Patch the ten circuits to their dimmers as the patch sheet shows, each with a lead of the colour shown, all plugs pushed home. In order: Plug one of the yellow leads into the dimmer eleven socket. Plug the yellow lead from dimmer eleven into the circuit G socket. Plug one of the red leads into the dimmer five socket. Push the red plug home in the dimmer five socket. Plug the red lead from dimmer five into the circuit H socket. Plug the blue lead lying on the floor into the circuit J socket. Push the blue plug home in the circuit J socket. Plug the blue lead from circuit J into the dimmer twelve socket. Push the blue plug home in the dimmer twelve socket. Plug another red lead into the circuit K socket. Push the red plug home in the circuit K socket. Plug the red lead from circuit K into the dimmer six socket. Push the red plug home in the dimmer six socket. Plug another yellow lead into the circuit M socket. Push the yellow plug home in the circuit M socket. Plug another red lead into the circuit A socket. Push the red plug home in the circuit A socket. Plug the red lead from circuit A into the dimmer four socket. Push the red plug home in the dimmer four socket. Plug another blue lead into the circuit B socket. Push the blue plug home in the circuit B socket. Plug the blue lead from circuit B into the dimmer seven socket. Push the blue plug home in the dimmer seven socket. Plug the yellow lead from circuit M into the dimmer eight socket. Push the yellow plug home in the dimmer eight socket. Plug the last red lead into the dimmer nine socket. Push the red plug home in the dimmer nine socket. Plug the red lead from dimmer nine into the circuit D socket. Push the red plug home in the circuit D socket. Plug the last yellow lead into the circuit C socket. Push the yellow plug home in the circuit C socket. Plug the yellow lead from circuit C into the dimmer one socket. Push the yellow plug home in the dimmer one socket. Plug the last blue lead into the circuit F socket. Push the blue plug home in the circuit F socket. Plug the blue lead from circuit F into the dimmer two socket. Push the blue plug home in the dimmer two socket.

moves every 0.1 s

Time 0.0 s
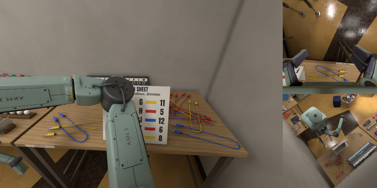C531 R399585289500600500400500497120e479544325 E497531

hold
R502499502
R505497506
R512496513
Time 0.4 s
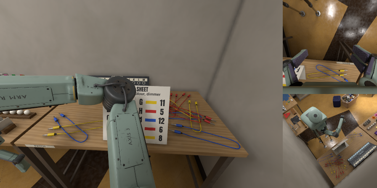C531 R400584290500600500400500497120e480544326 E497531

R519494520
R529494527500498500500
R539496532500495499500
R547499532500493498500
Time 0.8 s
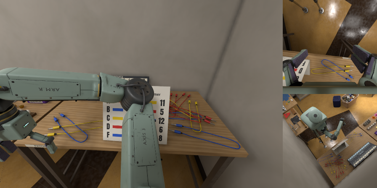C531 R415582303500600500400500492120e494546328 E497531

R550502530500492497500e552506501
R552504527500490497500e555502495
R555505524500489497500e557500489
R556506521500489497500e558501485
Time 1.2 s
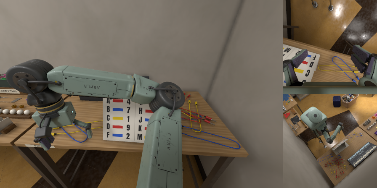C531 R439584314503600500403503477120e519549326 E497531

R556506518499489498500e558497478
R557505514499490498500e558497472
R560503512500491498500e557499467
R560502509500493499500e555498460
